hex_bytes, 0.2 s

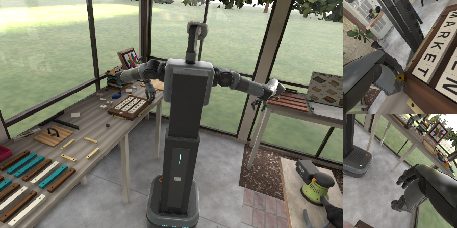R 777 807 1539, 2 100 -1, -94 2 34, 44, tips 17 17 124, 26 77 125, 6 77 124, -13 40 67. L -125 849 1675, 0 100 0, -67 0 75, 19, tips 17 -29 123, 25 -65 125, 6 -65 124, -13 -42 57. Base. Camera 1744, 4 51 86, 100 -8 0

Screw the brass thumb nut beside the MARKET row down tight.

8008008008008008008B88008008008008008008008008008008008007FD8058007EF8079C5F2B7FC87482080D7BC81C8007CB81C800800800800800800
